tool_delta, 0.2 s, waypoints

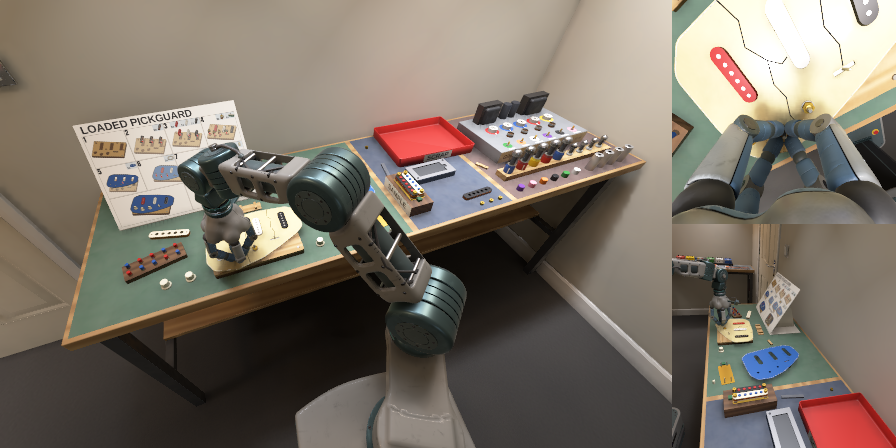R -257 602 464, 0 100 0, 55 1 -84, 9, tips 0 -13 157, 15 0 157, 0 15 157, -15 0 157. Base. Head -13 47. Camera 647, 0 73 69, 100 0 0

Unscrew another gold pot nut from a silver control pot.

R500500500499500559502t500498500i502500500m500503500r498500500 B500500500
